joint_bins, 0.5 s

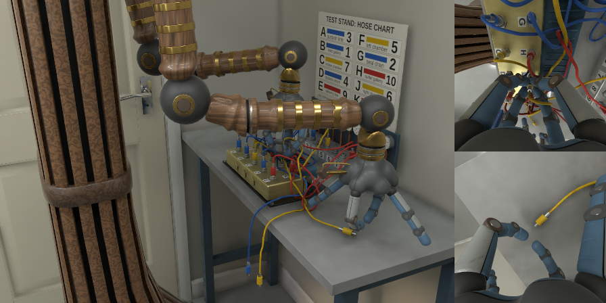R joints -1 -3 23 93 1 -90 -47, 476 -415 880, -1 0 -100, 91 42 -1, 17, tips 0 -18 162, 143 0 160, 0 19 163, -146 0 158. L joints -26 5 -13 93 5 -102 -96, 448 -64 949, -10 -1 -99, 71 70 -8, 8, tips 0 13 179, 13 -1 178, -1 -14 179, -14 0 179. Torso joints 678. Camera -202 -1204 1485, 35 86 -38, 92 -39 -3

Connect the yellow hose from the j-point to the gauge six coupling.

124 123 123 116 129 145 118 23 128 128 128 128 128 128 128 128 128 128 128 128 128 128 128 122 128 133 127 0 128 132 132 133 128 134 128 122 134 122 128 134 128
